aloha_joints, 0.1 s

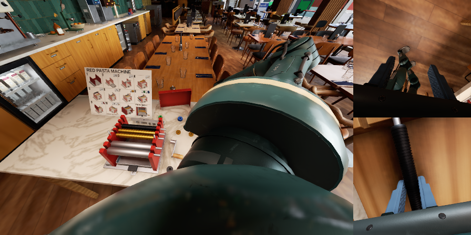R joints 52 103 -99 86 -85 50 -54, 171 -665 36, -12 -10 -99, -59 80 0, 23. L joints 103 105 -89 130 -83 102 -99, 262 422 261, 0 -1 -100, 82 -58 0, 61. Torso joints 492. Base. Head -55 46. Camera 75 -66 571, 40 -57 -72, -82 -57 0
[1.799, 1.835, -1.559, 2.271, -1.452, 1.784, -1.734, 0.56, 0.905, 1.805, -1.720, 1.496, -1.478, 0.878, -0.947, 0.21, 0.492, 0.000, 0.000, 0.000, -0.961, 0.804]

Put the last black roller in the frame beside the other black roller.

[1.799, 1.837, -1.560, 2.270, -1.452, 1.783, -1.738, 0.56, 0.906, 1.822, -1.704, 1.513, -1.484, 0.895, -0.945, 0.00, 0.492, 0.000, 0.000, 0.000, -0.959, 0.804]
